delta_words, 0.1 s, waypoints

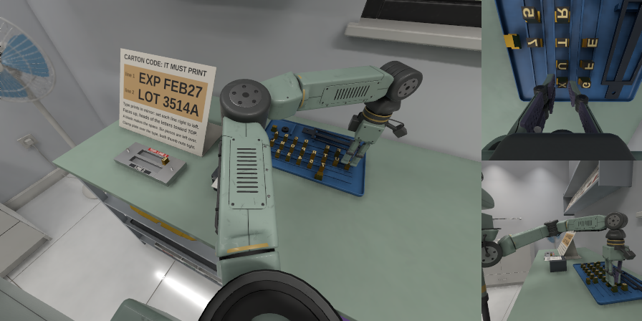R 354 438 434, 0 100 0, 43 0 90, 24. Base. Head 21 46. Camera 1319, 0 73 69, 100 0 0

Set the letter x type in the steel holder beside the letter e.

R down 13 away 1 tipaway 0 B500500500 E499500
